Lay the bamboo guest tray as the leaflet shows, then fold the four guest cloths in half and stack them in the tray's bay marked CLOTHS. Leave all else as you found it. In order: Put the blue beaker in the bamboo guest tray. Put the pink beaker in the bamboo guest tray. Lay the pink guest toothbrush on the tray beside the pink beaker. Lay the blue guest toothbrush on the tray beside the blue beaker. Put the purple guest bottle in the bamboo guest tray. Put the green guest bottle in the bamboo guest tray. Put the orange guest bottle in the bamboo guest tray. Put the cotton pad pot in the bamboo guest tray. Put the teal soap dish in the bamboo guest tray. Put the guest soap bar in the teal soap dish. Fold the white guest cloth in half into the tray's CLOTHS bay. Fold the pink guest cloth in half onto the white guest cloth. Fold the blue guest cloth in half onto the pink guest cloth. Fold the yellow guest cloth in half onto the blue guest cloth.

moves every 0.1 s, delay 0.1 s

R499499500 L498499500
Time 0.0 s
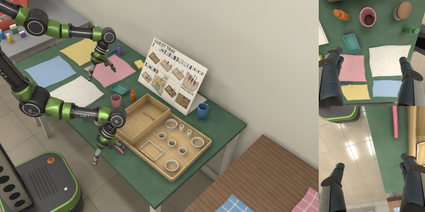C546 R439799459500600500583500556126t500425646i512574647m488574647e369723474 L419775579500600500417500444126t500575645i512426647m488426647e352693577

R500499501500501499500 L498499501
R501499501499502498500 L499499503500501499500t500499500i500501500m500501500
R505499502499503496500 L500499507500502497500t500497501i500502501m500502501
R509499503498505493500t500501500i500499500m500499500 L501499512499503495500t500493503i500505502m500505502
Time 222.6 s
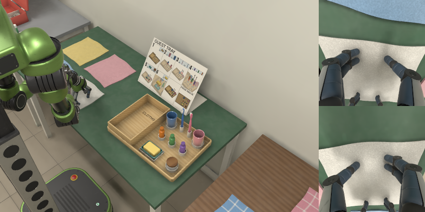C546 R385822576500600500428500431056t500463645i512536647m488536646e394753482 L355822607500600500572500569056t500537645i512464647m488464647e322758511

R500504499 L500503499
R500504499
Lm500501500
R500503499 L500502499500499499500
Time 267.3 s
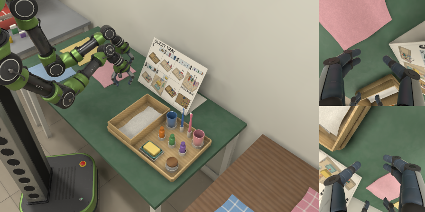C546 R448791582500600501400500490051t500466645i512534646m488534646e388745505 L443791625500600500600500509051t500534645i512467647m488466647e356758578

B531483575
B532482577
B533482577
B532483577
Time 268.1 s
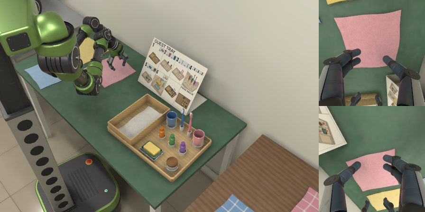C546 R436791620500600500415500448051t500466645i512534646m488534646e416745524 L413791656500600499585500552051t500534645i512467647m488466647e356758575

B521489550
B516490540
B512492530
B508495520
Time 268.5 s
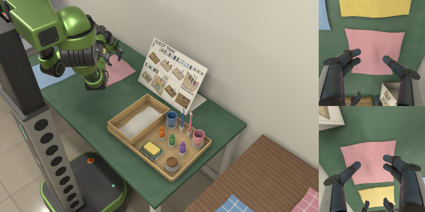C546 R429791629500600500422500437051t500466645i512534646m488534646e422745532 L403791662500600499578500563051t500534645i512467647m488466647e356758574

B504498509
hold
hold
R500502499 L500502499
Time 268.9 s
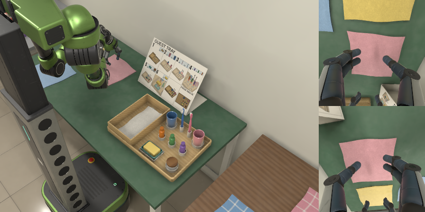C546 R428791630500600500423500436051t500466645i512534646m488534646e423745533 L401791663500600500577500564051t500534645i512467647m488466647e356758574

R501506499 L501506499
R501513499 L501513499
R500520499 L501519500
R500526500 L500526500
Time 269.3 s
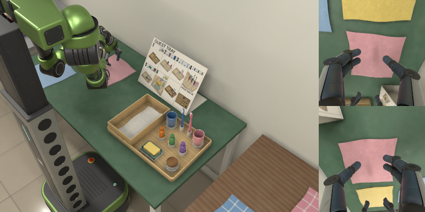C546 R429794630500600500423500436051t500466645i512534646m488534646e423745533 L401794663500600499577500564051t500534645i512467647m488466647e355758574

R499531500 L499531500
R500534500 L499534500
R500535500 L500535501
R500534500 L500534501
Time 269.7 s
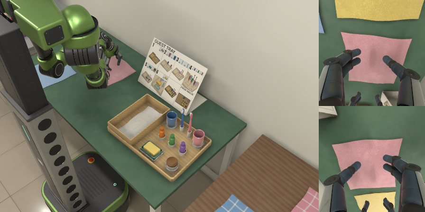C546 R428805631500600500423500436051t500466645i512534646m488534646e423744533 L401805663500600499577500564051t500534645i512467647m488466647e355759573

R500532500 L500532500
R500529500 L500529500
R500524499 L500525499
R500519499 L500520499
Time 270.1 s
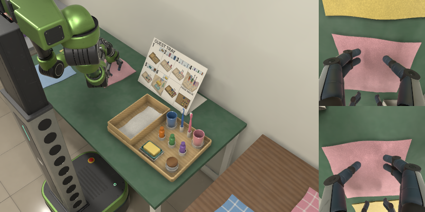C546 R428815631500600500423500436051t500466645i512534646m488534646e422743535 L401815664500600499577500564051t500534645i512467647m488466647e355759572

R500516499 L500516499
R500513499 L500512499
R500511499 L500510499
R500508499 L500507499
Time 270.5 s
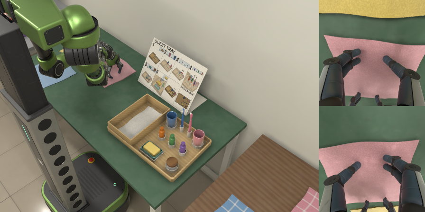C546 R428820631500600500423500436051t500466645i512534646m488534646e422742536 L401820664500600499577500564051t500534645i512467647m488466647e355759573

R500505499 L500505499
hold
hold
hold
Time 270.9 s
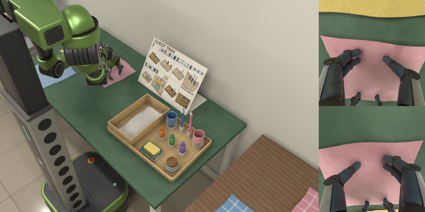C546 R428822631500600500423500436051t500466645i512534646m488534646e422742537 L401822664500600500577500564051t500534645i512467647m488466647e355759573

hold
R500501499 L500500499
R500502499 L500502499
R500503499 L500503499
R500503498 L500503499
R500504498 L500503499
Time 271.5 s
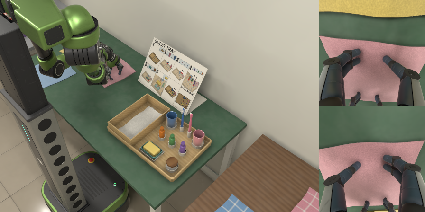C546 R428823631500600500423500436051t500466645i512534646m488534646e422742537 L401822664500600500577500564051t500534645i512467647m488466647e355759573

Rm500499500
Lt500500501m500501500
R500502499
Rt500501500i500499501m500499501
Rt500503500i500497500m500497500
Rt500506499i500496500m500496500 Lt500494498i500505499m500505499
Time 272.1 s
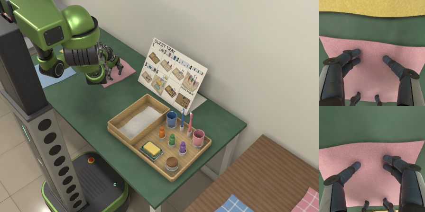C546 R428823631500600500423500436050t500466645i512533646m488533647e422741538 L401823664500600500577500564050t500534646i512467647m488466647e355759573

R500503498t500513497i500491498m500491498 Lt500488497i500510498m500510498
Rt500517496i500487498m500486498 Lt500484496i500513498m500512498
Ri500486498m500487498 Lt500486497i500513498m500512498
R501501499t500508498i500487498m500490498 Li500511499m500509499
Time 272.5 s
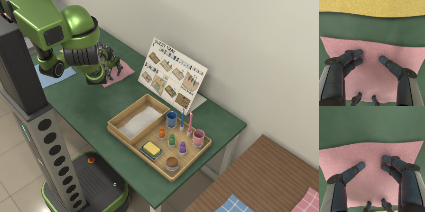C546 R428823631499600500423500436028t500481642i512528645m488525645e422741538 L401823664500600499577500564028t500520642i512474645m488475645e355759573

Rt500502500i500491499m500494499 L501502499t500497501i500507500m500506500
R502502499t500499502i500495500m500497500 Lt500501501i500504500m500503500
Rt500497502i500498501m500500501 Lt500502502i500503500m500501501
Rt500497502i500499501
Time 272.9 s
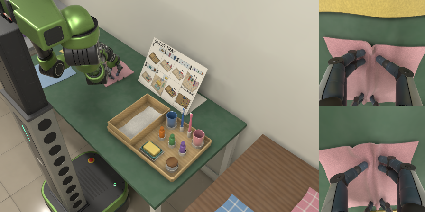C546 R428823631500600500423500436022t500482643i512522645m488520645e422741538 L401823664500600500577500564023t500518643i512477646m488478645e355759573

Lt500502502i500502501m500500501
Rt500496501i500500501m500502501 Lt500504502i500500501m500499501
Rt500494501i500503501m500504501 Lt500507502i500498501m500496501
Rt500492502i500505501m500506502 Lt500509501i500496500m500495500
Rt500493501m500506501 L500502498t500509501m500495501
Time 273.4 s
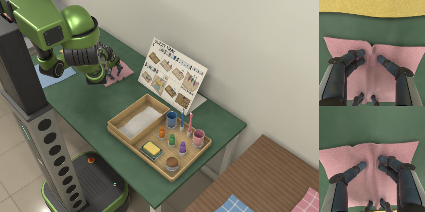C546 R428823631500600500423500436029t500477644i512523646m488523646e422741538 L401823664500600500577500564028t500522645i512476646m488477646e355759573

Rt500493501i500505501m500506501 Lt500508501i500496501m500495501
R500503497t500494501i500505501 Lt500508501i500496501m500494501
Rt500495501m500505501 Lt500507501i500495501m500494501
Rt500498501i500503501m500503501 Lt500503501i500498501m500497501
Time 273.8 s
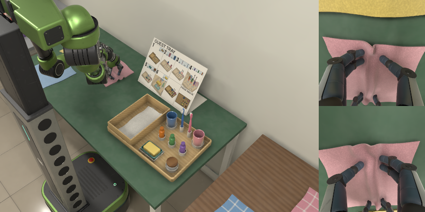C546 R429823632500600501423500436035t500473645i512525646m488525646e422741538 L401823664500600500577500564036t500528645i512475646m488475646e355759573

Rt500504499i500498500m500498500 Lt500496499i500502500m500502500
Rt500510498i500494499m500493499 L500503498t500490498i500506499m500507499
Rt500513496i500491498m500491498 Lt500485496i500510498m500511498
Rt500513496i500490498m500490498 Lt500486496i500510498
Rt500510497i500489498m500490498 Lt500489497i500510498m500510498
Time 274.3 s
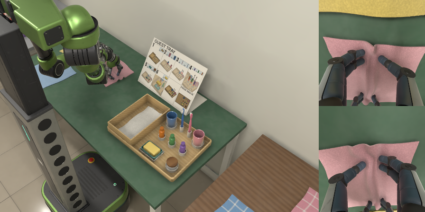C546 R428823631500600500423500436022t500482643i512522645m488521645e422741538 L401823664500600500577500564022t500518643i512479645m488480645e355759573

Ri500490498m500491498 Lt500495499
L501501499t500499501i500506499
R501502499t500500501i500497500m500497500 L501501499t500502502i500504500m500502500
Rt500498502i500500501m500500501 L501502499t500504502i500502500m500500501
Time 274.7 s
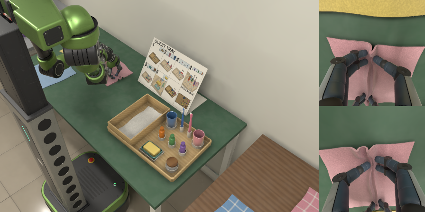C546 R428823631500600500423500436008t500489641i512514644m488514644e422741538 L401823664500600500577500564011t500512642i512483645m488485644e355759573

R501503498t500496503i500501502m500501502 Lt500504502
Rt500496503 Lt500504502i500501501m500499501
R501503498i500501501m500501501
Rt500496501i500502501m500502501 Lt500503502i500500501m500498501
Rt500496502i500503502m500503502 Lt500503502m500498502
R501503498t500495502 L500502499t500499500i500501500m500500501
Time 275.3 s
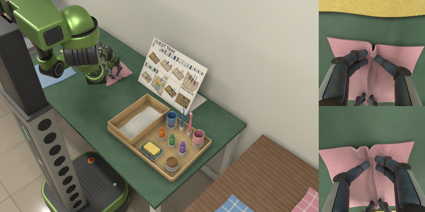C546 R428823631500600501423500436013t500485644i512515645m488515645e422741538 L401823664500600500577500564015t500515644i512482646m488485646e355759573

Rt500495502i500503502m500504502 Lt500495498i500505499m500504499
R500503498t500495502i500504502 Lt500493498i500507499m500505499
Rt500497501m500502501 Li500507498m500506498
Rt500503499i500498500m500498500 Lt500490496i500511497m500509497
Rt500509497i500494498m500493498 Lm500509497
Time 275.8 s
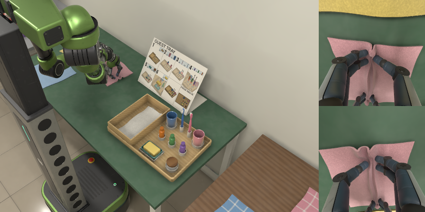C546 R428823631500600501423500436014t500484645i512515646m488515646e422741538 L401823664500600500577500564009t500511643i512484645m488486645e355759573

R500503498t500512495i500491497m500491497 Lt500493497i500508498m500507498
Rt500512495i500491497m500490497 Lt500492497i500508498m500507498
Rt500510496i500491498m500491497 Lt500491496i500509497m500508497
Rm500491497 Li500510497
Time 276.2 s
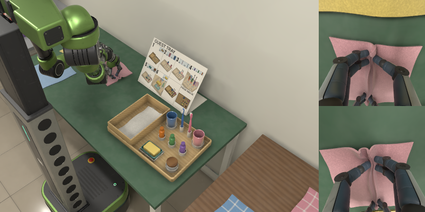C546 R428823631500600500423500436005t500490643i512512644m488512645e422741538 L401823664500600500577500564006t500510643i512486645m488488645e355759573

Rt500509496i500492497 Lt500490496m500509497
Rm500491497 L500503498
R501503498t500509496i500491497
hold
L500502499
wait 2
R501502498
R501501498 L500501499
R501499498 L500499499
R501497498 L500497499
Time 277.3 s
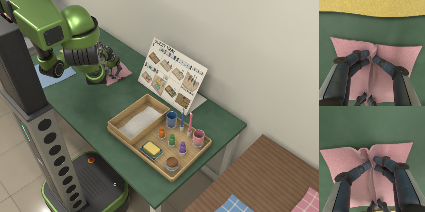C546 R428823631500600500423500436004t500490643i512511645m488511645e422741538 L401823664500600500577500564004t500509643i512487645m488489645e355759573

R501494498t500510496 L500494498
R501491498m500491497 L500491498i500509497
R500488498 L500487498i500509497
R500485498 L500485499t500490496
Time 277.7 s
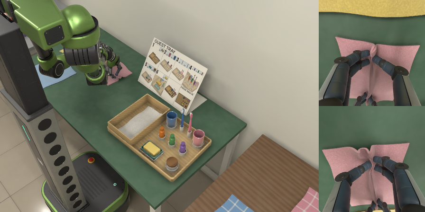C546 R428821631500600500423500436003t500491643i512511645m488510645e422742536 L401821664500600499577500564003t500509643i512488645m488489645e355759573

R500483498 L500483499
R500481499 L500481499i500509497m500509497
R500478499 L500478499
R500476499 L500476499
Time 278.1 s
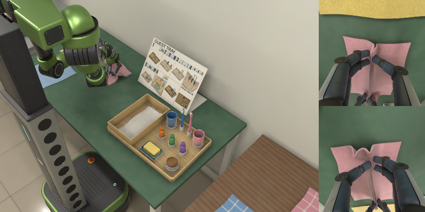C546 R428815631500600501423500436003t500491643i512511645m488510645e422743535 L401815664500600500577500564003t500509643i512488645m488490645e355759572

R500475498 L500474499
R500474498 L500473499t500489495i500510496
R500474499 L500473499
R500474499 L500474499
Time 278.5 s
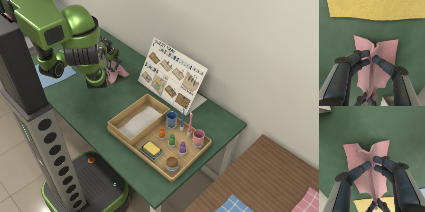C546 R428807631500600501423500436003t500491643i512511645m488510645e423744533 L401807664500600500577500564003t500509643i512488645m488490645e355759573

R500474499 L500474499
R500474499 L500474499
R500474498 L500473499
R500473498 L500473499
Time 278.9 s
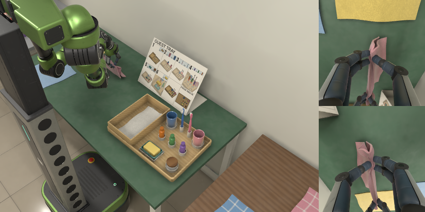C546 R428799631500600501423500436003t500491643i512511645m488510645e423744533 L401798664500600500577500564003t500509643i512488645m488490645e355758574

R500473498 L500473499
R500474499 L500474498
R500474499 L500474499
R500475499 L500475499
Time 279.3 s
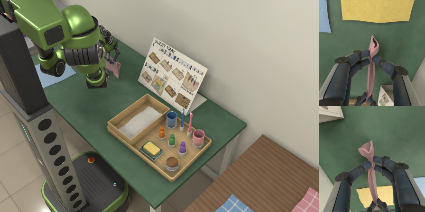C546 R428790631500600501423500436003t500491643i512511645m488510645e422744534 L401790664500600500577500564003t500509643i512488645m488490645e356758576

R500478498 L500478499
R500481498 L500481499
R500486498 L500486498
R500490499 L499490498
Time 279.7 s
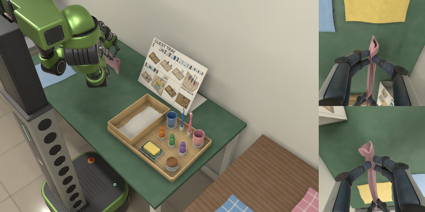C546 R428785631500600501423500436003t500491643i512511645m488510645e422744534 L401784664500600500577500564003t500509643i512488645m488490645e357758577

L500494499
hold
L500498499
hold
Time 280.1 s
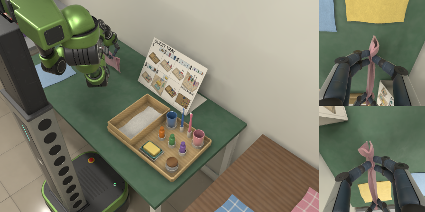C546 R428783631500600500423500436003t500491643i512511645m488510645e422743535 L401783664500600500577500564003t500509643i512488645m488490645e357758578

hold
hold
hold
hold
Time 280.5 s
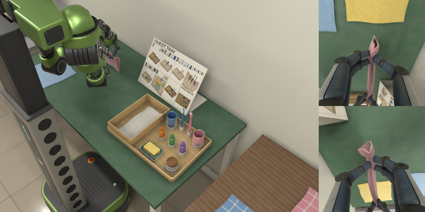C546 R428783631500600500423500436003t500491643i512511645m488510645e422743535 L401783664500600500577500564003t500509643i512488645m488490645e357758578

hold
hold
hold
hold
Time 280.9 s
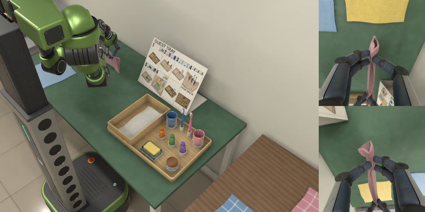C546 R428783631500600500423500436003t500491643i512511645m488510645e422743535 L401783664500600499577500564003t500509643i512488645m488490645e357758578

hold
hold
hold
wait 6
B499500498
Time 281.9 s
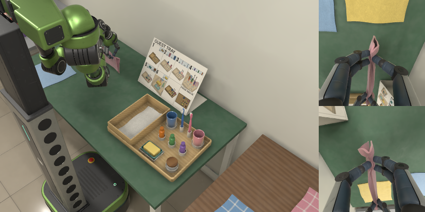C546 R428783631500600500423500436003t500491643i512511645m488510645e422743535 L401783664500600499577500564003t500509643i512488645m488490645e357758578

B496502491
B492505480
B488509468
R499498498i500492497 B484511459
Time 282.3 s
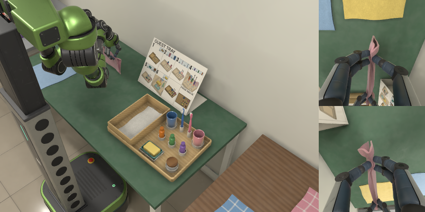C546 R432783627500600500420500440003t500491643i512510645m488510645e420743531 L407783661500600499581500559003t500509643i512488645m488490645e357758578

B480513450
Rm500491497 B477516442
B475518435
B474519429
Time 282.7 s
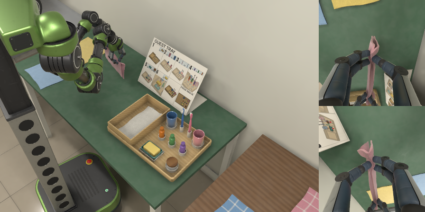C546 R440783614500600501411500455002t500491643i512510645m488510645e412743522 L421782652500600499590500544002t500509643i512489645m488490645e358758579

Rt500510495 B472520425
Lm500509497 B471521423
B471522423
Rt500510496 B471521424
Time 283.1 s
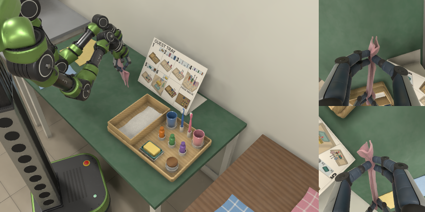C546 R446783597500600501403500474002t500491643i512509645m488510645e402743514 L436783638500600499597500525002t500508643i512489645m488491645e359758579

B472520426
B473519430
Ri500492497m500491496 B475518435
Rt500510495 B478516442
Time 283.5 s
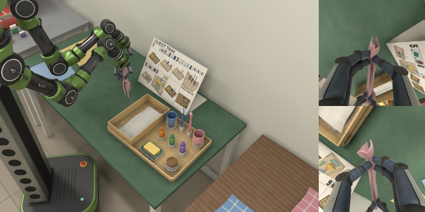C546 R449783575500600501400500499001t500491643i512509644m488510645e384743505 L449783618500600500600500501001t500508643i512489645m488491645e360758579

Rm500490496 B481514450
B484511458
B488508468
B492505479
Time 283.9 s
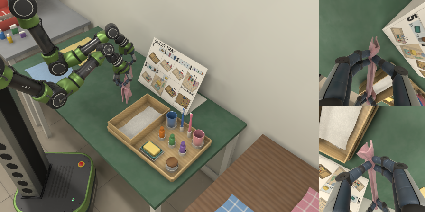C546 R449783565500600500401500511001t500491643i512509645m488510645e376743503 L454783607500600500599500488001t500508643i512489645m488491645e361758579

B496502490
hold
hold
hold
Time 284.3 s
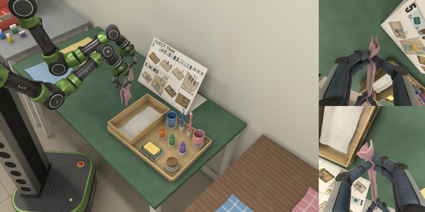C546 R449783562500600501401500514001t500491643i512509645m488510645e373743502 L455783604500600500599500486001t500508643i512489645m488491645e361758579

hold
hold
hold
hold
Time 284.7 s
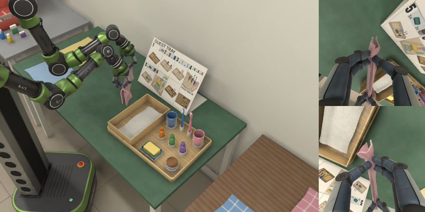C546 R449783562500600500401500514001t500491643i512509645m488510645e373743502 L454783604500600500599500486001t500508643i512489645m488491645e361758579

hold
hold
hold
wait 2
L499499499
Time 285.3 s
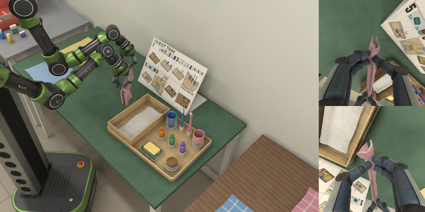C546 R449783562500600500401500514001t500491643i512509645m488510645e373743502 L455783604500600500599500486001t500508643i512489645m488491645e361758579

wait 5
R498500497500501500500 L499499497500501500500
R496500495500503500500 L500500495500503500500
R492502492500506500500 L501501491500506500500
R489502489500509500500 L501502487500509500500
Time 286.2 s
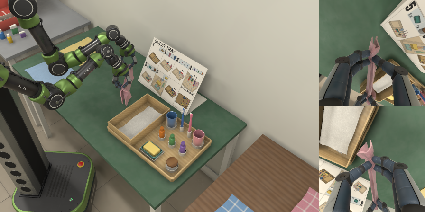C546 R448783561500600500401500516001t500492643i512509644m488510645e372744501 L455783603500600499599500483001t500508643i512489645m488491645e361758579

R485504485500512500500 L502504481500512500500
R482505481500514500500 L502505477500514500500
R480506480500516500500 L503506473500516500500
R479507479500517500500 L503506471500517499500
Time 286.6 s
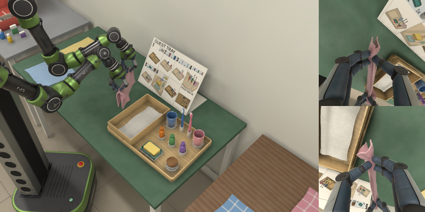C546 R443785556500600501405500531000t500492643i512509644m488510645e369747498 L456785596499600500595501469001t500508643i512489645m488491645e361758578

R479507480500518500500 L503506470500518499500
R479507480499518500500 L503506470500518500500
R479506481499518500500 L503507469500518500500
R480507481499518500500 L503507468500518500500
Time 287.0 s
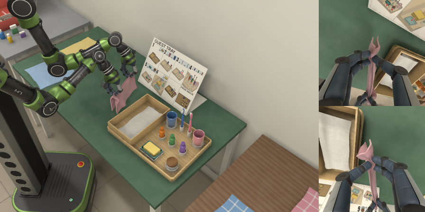C546 R436787550500600500413500549000t500492643i512508644m488510645e365750495 L457787587499600500587501450001t500508643i512489645m488491645e362758577

R484507481500517500500 L504506468499516500500
R488507481500515500500t500510496 L506506470499515500500
R495506481500512501500 L509506471500512500500
R501506481500509501500 L512506473500509499500
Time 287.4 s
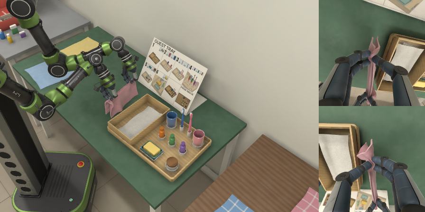C546 R432790544501600500423500563000t500492643i512508645m488510645e362751492 L459789577499600500577501436001t500508643i512489645m488491645e364757576

R508506481500507500500 L515506475500506499500
R513506481 L518505477500504500500
R516506481500503500500 L520505479500503500500
R518505481 L520505479
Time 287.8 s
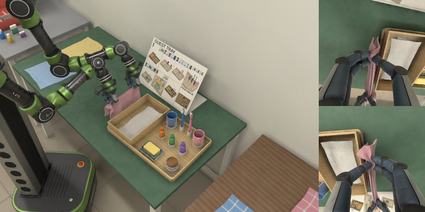C546 R436792538500600500427500568000t500492643i512509645m488510645e363752489 L465792569499600500573501432001t500508643i512489645m488491645e368756575

R517505482 L519505481
R517505482500501500500 L517505482500501499500
R515505483 L516505483
R514505484 L515505484
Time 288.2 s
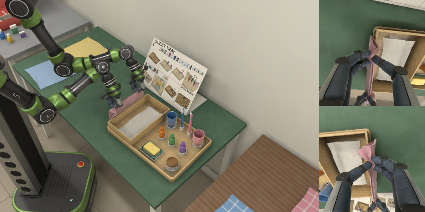C546 R441794533500600500427499569000t500492643i512509645m488510645e364752488 L470793564499600500572501431001t500508643i512489645m488491645e372755574

R514505485 L514505485
R513505485 L514504486
R513506486 L513505486
R513505486 L513504486
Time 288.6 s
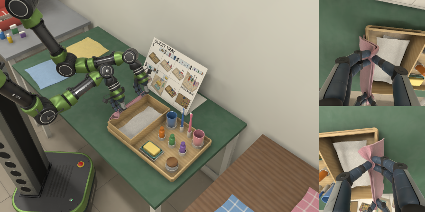C546 R446796528500600500428499569000t500492643i512509645m488510645e367752487 L476796559499600500572501431001t500508643i512489645m488491645e378754573

R511504488 L512504488
R509503489 L510503489
R506503492 L507502492
R504502494 L504501495
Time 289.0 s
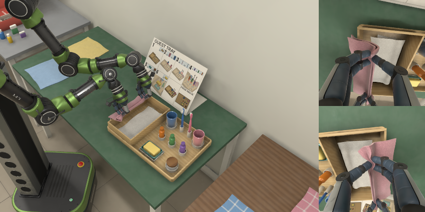C546 R450797525500600500428499569000t500492643i512509645m488510645e368751486 L479797555500600500572501431001t500508643i512489645m488491645e380753572

hold
hold
L500499499
hold
